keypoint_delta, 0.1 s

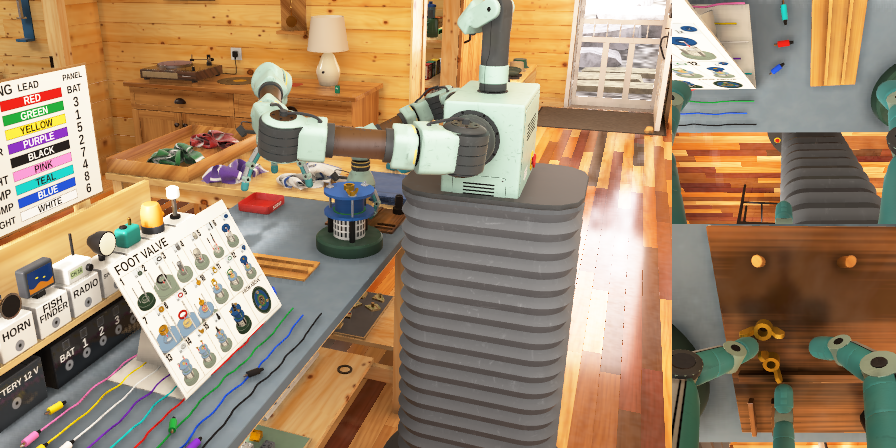R 70 789 2113, 0 100 0, 79 0 61, 49, tips 0 -33 146, 28 17 147, -28 16 147. L -153 518 1632, 0 100 0, -13 1 99, 142, tips 0 88 144, 76 -44 143, -76 -44 143. Base. Camera 1601, 0 36 93, 100 1 0

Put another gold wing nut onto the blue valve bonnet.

R500500500504501503496501497t500504500i496497500m505498500 L500500500i500500500m500500500 B500500500
